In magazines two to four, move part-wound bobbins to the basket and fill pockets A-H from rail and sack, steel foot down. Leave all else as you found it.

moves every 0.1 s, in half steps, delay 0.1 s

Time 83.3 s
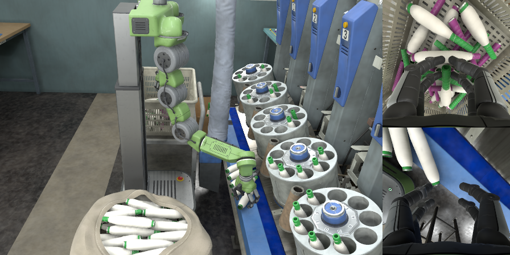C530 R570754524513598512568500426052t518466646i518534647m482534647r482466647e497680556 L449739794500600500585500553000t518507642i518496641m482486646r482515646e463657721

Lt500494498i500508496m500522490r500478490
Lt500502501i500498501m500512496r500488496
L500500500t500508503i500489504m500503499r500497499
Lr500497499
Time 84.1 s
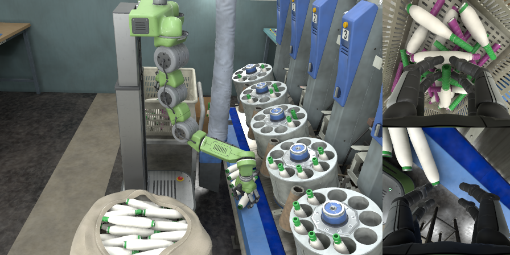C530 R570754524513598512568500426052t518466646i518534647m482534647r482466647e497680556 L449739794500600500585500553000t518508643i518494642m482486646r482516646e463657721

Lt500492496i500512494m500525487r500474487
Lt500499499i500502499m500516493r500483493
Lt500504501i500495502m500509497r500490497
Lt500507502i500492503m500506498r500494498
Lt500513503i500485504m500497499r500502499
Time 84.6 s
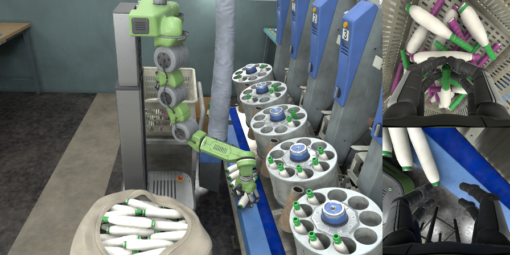C530 R570754524513598512568500426052t518466646i518534647m482534647r482466647e497680556 L449739794500600500585500553002t518510643i518492642m482485646r482516646e463657721

Lt500517503i500481504m500490500r500509500
Li500484503m500489500r500510500
Lm500490501r500509501
Lm500495501r500504501
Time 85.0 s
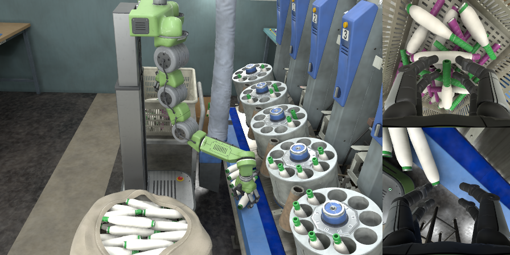C530 R570754524513598512568500426052t518466646i518534647m482534647r482466647e497680556 L449739794500600500585500553036t518526646i518474647m482475646r482525646e463657721

Li500499500m500499500
L499496497
L499462497t500499500
L501418498i500501500
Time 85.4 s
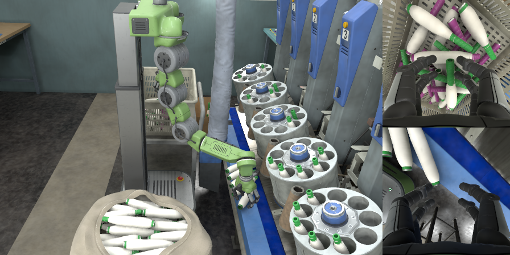C530 R570754524513598512568500426052t518466646i518534647m482534647r482466647e497681556 L449736794500600500585500553038t518527646i518473647m482474646r482526647e463657720

L510396498502498501500
L524396495503498503500
L548408489504500506500
L569422481506500507500
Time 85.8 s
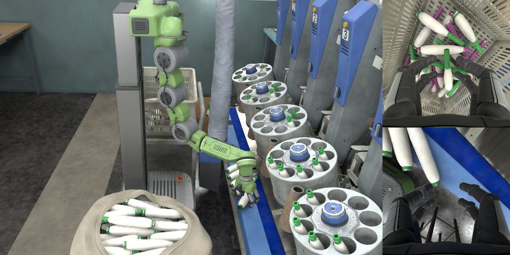C530 R570754524513598512568500426052t518466646i518534647m482534647r482466647e497680556 L454715793497600504584500554036t518526646i518474647m482474646r482526647e467656715

L582436473508500508500
L589444468508502508500
L591452464506502507500
L591456462507502505500
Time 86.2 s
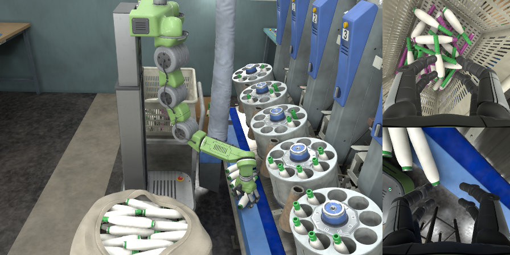C530 R571754524513598512568500426052t518466646i518534647m482534647r482466647e497680556 L473702787491599510585502553036t518526646i518474647m482474646r482526647e475657705

L594460461507502505500
L596466462507504505500
L596470462506504502500
L595472459506504500500
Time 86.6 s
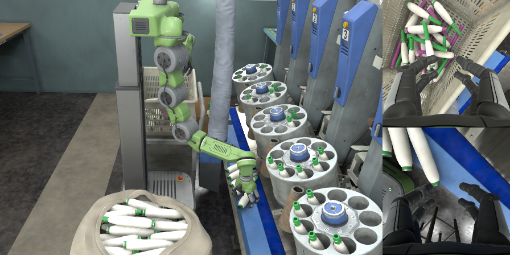C530 R571754524513598512568500426052t518466646i518534647m482534647r482466647e497681556 L494695779488598517586502551036t518526646i518474647m482474646r482526647e482657698

L596474457508504501500
L593476458508504501500
L562484471
hold
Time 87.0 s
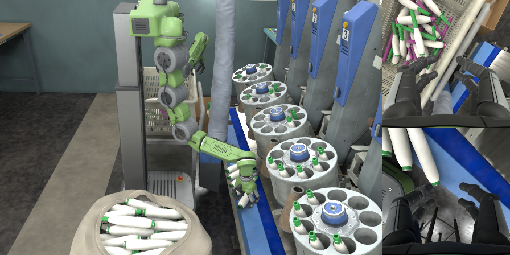C530 R571755524513598512568500426052t518466646i518534647m482534647r482466647e497680556 L512690770487597522587500549036t518526646i518474647m482474646r482526647e488657692

L500500500
hold
hold
hold
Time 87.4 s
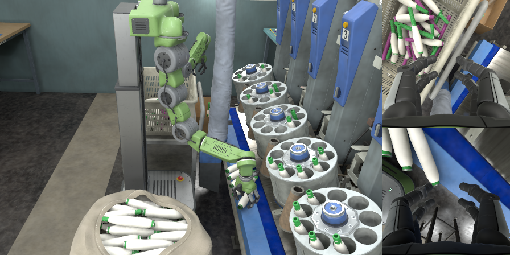C530 R570754524513598512568500426052t518466646i518534647m482534647r482466647e497681556 L512690771488597522587500549036t518526646i518474647m482474646r482526647e488657693

B498499503
B492494514
L496498498 B482487531
B473481547
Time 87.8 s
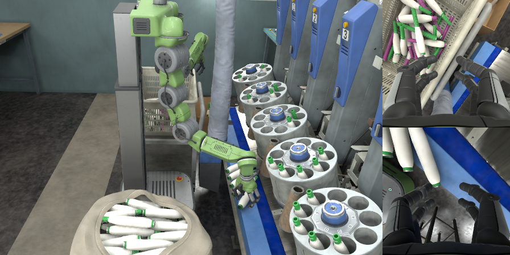C530 R572755527512599512571500429052t518466646i518534647m482534647r482466647e496681555 L503691771486597521585501553036t518526646i518474647m482474646r482526647e481657691

B466476557
B464474561
B465474560
B471478552
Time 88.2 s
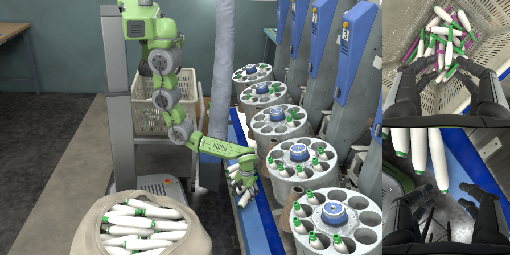C530 R570754536510598515582500443052t518466646i518534647m482534647r482466647e492681550 L458689763484597519574500567036t518526646i518474647m482474646r482526647e452657681

B478484539
B488492521
hold
hold
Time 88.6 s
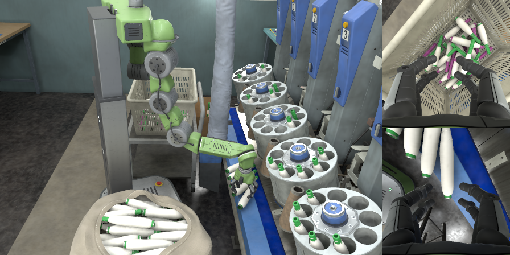C530 R570754539509598516587500450052t518466646i518534647m482534647r482466647e491680548 L441689757482597517569499573036t518526646i518474647m482474646r482526647e441657676

hold
hold
hold
hold
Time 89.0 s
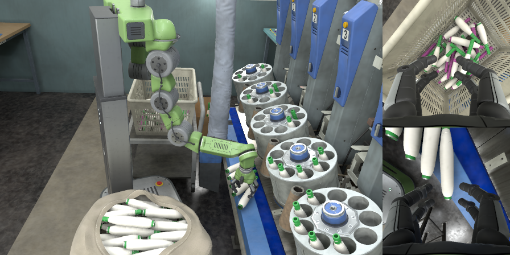C530 R571754540509598515586500450052t518466646i518534647m482534647r482466647e491681548 L442690758482597517569500573036t518526646i518474647m482474646r482526647e442657676

hold
hold
hold
L539496479498500495500
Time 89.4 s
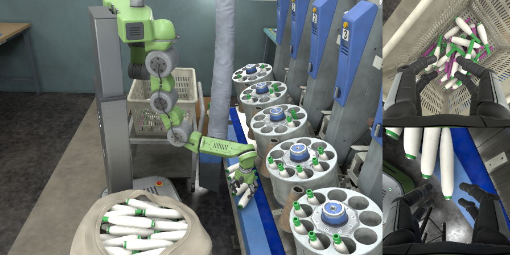C530 R571754540509598515586500450052t518466646i518534647m482534647r482466647e491680548 L442690758482597517569500573036t518526646i518474647m482474646r482526647e441657676

L578492457497498492500
L594494450498498490500
L593498452498500488500
L593502454499500487500
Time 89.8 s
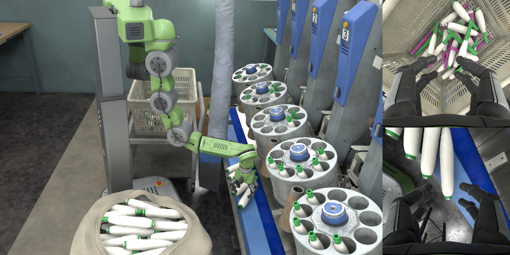C530 R571754540509598515586500450052t518466646i518534647m482534647r482466647e491681548 L461689748488598516568497573036t518526646i518474647m482474646r482526647e445657671

L593506452499500487500
L592510449500502485500
L589510446499504482500
L585510442499504482500
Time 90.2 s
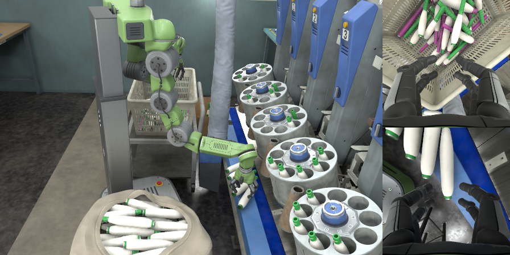C530 R571754540509598515586500450052t518466646i518534647m482534647r482466647e491681548 L482691737499599516568489572036t518526646i518474647m482474646r482526647e448660666

L581510436499504480500
L575508429499508480500
L570506425501512481500
L566504419502514484500
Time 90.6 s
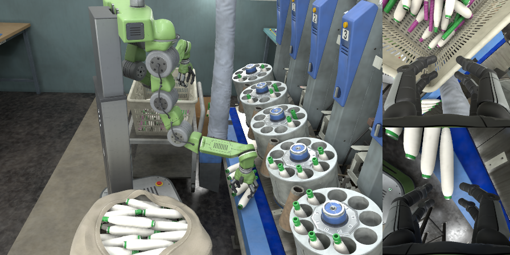C530 R571754540509598515586500450052t518466646i518534647m482534647r482466647e491681548 L499693722513598516570480568036t518526646i518474647m482474646r482526647e448666658

L559502414502516484500
L553500409506520485500
L545496406510524487500
L539492406512526487500
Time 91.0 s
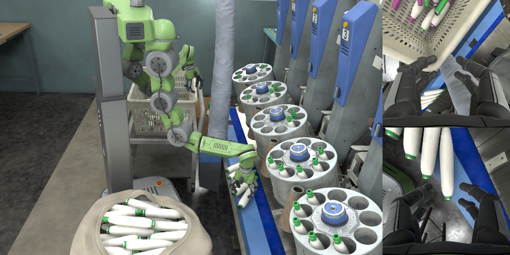C530 R571754540509598515586500450052t518466646i518534647m482534647r482466647e491681548 L512693702525595518577469556036t518526646i518474647m482474646r482526647e443671650

L535488404513528488500
L530484411515530489500
L526480420515532489500
L526478431515532489500
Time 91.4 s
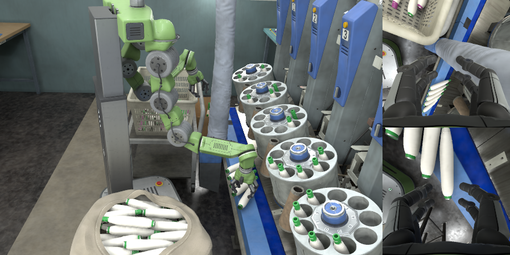C530 R571754540509598515586500450052t518466646i518534647m482534647r482466647e491681548 L519690682537590522584457533036t518526646i518474647m482474646r482526647e435673644

L528476438516530487500
L530474443518530488500
L534472449518530488500
L541470454518530488500
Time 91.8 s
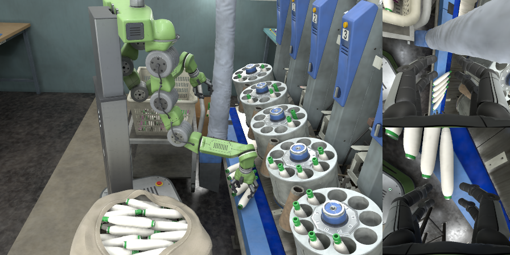C530 R571754540509598515586500450052t518466646i518534647m482534647r482466647e491680548 L527684669550583525585447507036t518526646i518474647m482474646r482526647e432674644

L545468458518530488500
L549468464517530490500
L556466469519530491500
L563466472519528491500
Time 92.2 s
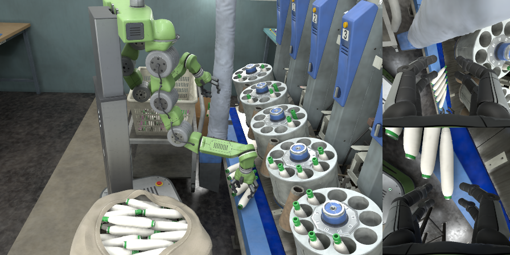C530 R571755540509598515586500450052t518466646i518534647m482534647r482466647e491680548 L539677661561575523579442480036t518526646i518474647m482474646r482526647e437674645

L568464476520528489500
L572462478522528489500
L575460481523528492500
L578460484524528495500
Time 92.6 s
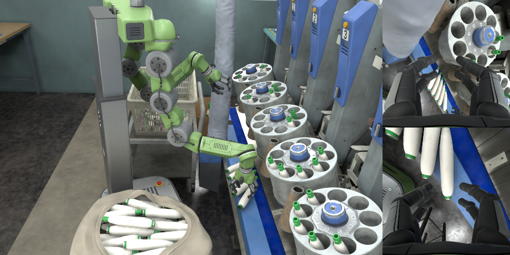C530 R571755540509598515586500450052t518466646i518534647m482534647r482466647e491681548 L555668655571568521568443455036t518526646i518474647m482474646r482526647e450673644

L581458488524528495500
L581456492524528495500
L582456495526526495500
L581456499525526497500
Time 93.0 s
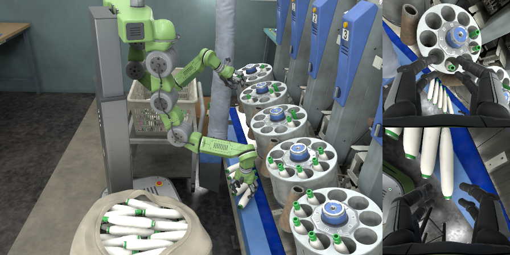C530 R571755540509598515586500450052t518466646i518534647m482534647r482466647e491681548 L574659653576562518555452432036t518526646i518474647m482474646r482526647e465668644

L580458500525526497500
L579460502524528499500
L578462506524528499500
L572464508524526499500
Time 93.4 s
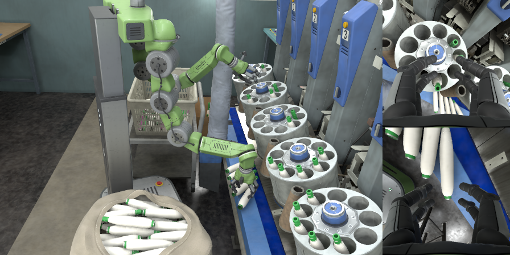C530 R571755540509598515586500450052t518466646i518534647m482534647r482466647e491681548 L590652652579559514541465416036t518526646i518474647m482474646r482526647e477662644

L569468511525526502500
L563474511524528504500
L558482511524528504500
L554490511524526504500
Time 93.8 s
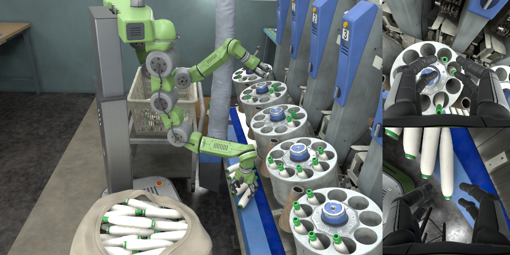C530 R571755540509598515586500450052t518466646i518534647m482534647r482466647e491681548 L607645653581559508520485403036t518526646i518474647m482474646r482526647e492651646

L547500511524524504500
L542520509521520502500
L534536507516516502500
L517528505
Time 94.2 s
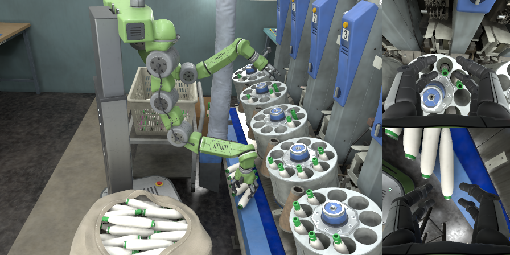C530 R571755540509598515586500450052t518466646i518534647m482534647r482466647e491681548 L618649654580560505505501400036t518526646i518474647m482474646r482526647e498646648

L502510505
L497500503500500500500
hold
L499504502t500498501i500503500m500502501r500497500
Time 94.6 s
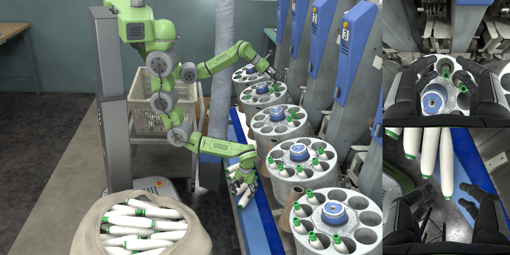C530 R571755540509598515586500450052t518466646i518534647m482534647r482466647e491681548 L618650655580560505504502400036t518526646i518474647m482474646r482526647e499646648

L505526504t500493501i500508500m500507501r500491500
L509546504501502498500t500489500i500512500m500511500r500487500
L512544503t500490500i500509500r500491500
L510530502t500493498i500509497m500510497r500490497
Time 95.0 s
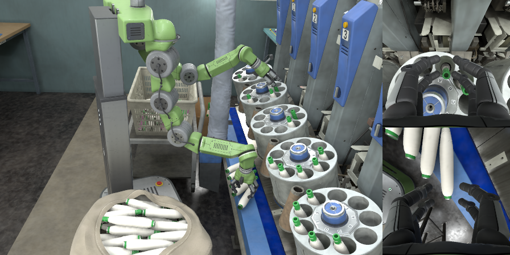C530 R571755540509598515586500450052t518466646i518534647m482534647r482466647e491681548 L621658655580560504503503400017t518516647i518484647m482483647r482516647e498648648

L504512502t500487494i500519491m500520491r500481491
Lt500481490i500528485m500529485r500471484
Lt500483491i500524487m500530484r500470484
L497502501t500490495i500514493m500527487r500474487
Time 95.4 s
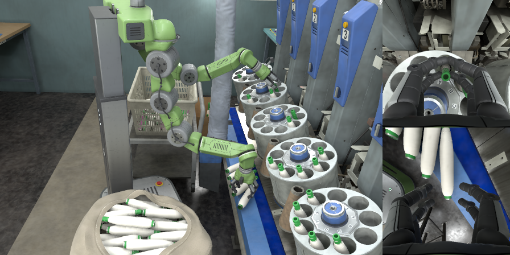C530 R571755540509598515586500450052t518466646i518534647m482534647r482466647e491681548 L622660655580559504503503400000t518507643i518497641m482485645r482514645e498649648

L497502501t500497499i500504499m500517493r500483493
L493482501498500504500t500504502i500494503m500507498r500493498
L484442502499500508500t500507503i500490504m500503500r500497500
L481406503497500512500t500506502m500504499r500496499
L483392504496500516500t500497498i500504498m500514495r500486494
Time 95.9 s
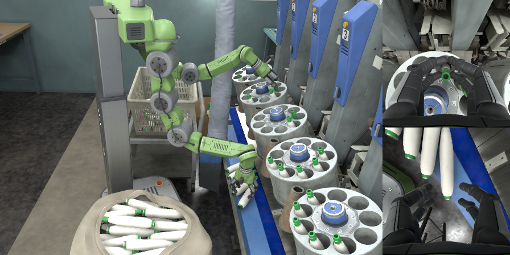C530 R571755540509598515586500450052t518466646i518534647m482534647r482466647e491681548 L620652655578563504503502400006t518512645i518491644m482484646r482515647e501643649

L486392503498500514500t500487493i500518490m500525488r500475487
L484396502500500511500t500482491i500525486m500531483r500469483
L478400502499500508500i500518489
L469400502t500494497i500509495m500523489r500477489
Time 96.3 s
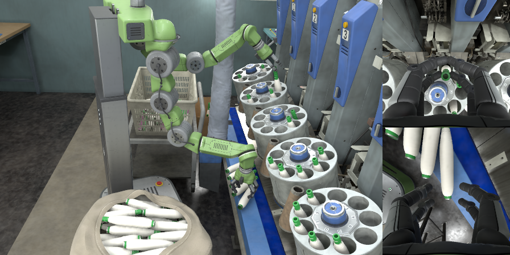C530 R571755540509598515586500450052t518466646i518534647m482534647r482466647e491681548 L617630656572570503503501400000t518507642i518497641m482485646r482514646e507626650

L463402500t500501501i500500501m500514495r500487495
L461402499t500508503i500490504m500504499r500497499
L456414497502494496500t500508503i500490504m500504499
L438440492506482490500t500503500i500496501m500508497r500492497
